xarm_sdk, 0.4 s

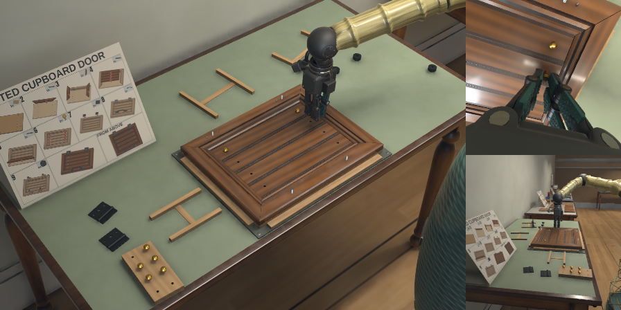R 584 -467 77, 0 0 -100, -46 -89 0, 14. Base. Camera 200 982 1361, 29 -65 -70, -91 -41 1
arm.set_servo_cartesian([584.2, -467.0, 77.3, -179.9, 0.1, -27.1])
arm.set_gripper_position(103)
base.move(0.0, 0.0, 0.0)

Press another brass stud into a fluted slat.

arm.set_servo_cartesian([584.4, -466.2, 70.9, -179.9, 0.1, -27.1])
arm.set_gripper_position(51)
